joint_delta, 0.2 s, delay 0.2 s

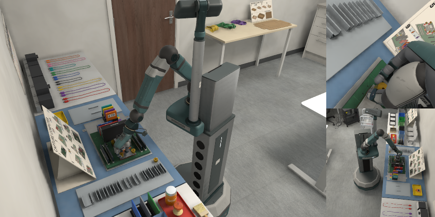R joints -82 33 116 -6 0, 123 542 54, 0 0 -100, 15 99 0, 4, tips 15 33 124, 16 61 125, 6 44 74. Torso joints 602. Base. Camera -748 1117 1064, 58 -59 -57, -72 -70 -1

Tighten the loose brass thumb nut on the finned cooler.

R526501500497500502t500499500i500500501m500500500 B500500500
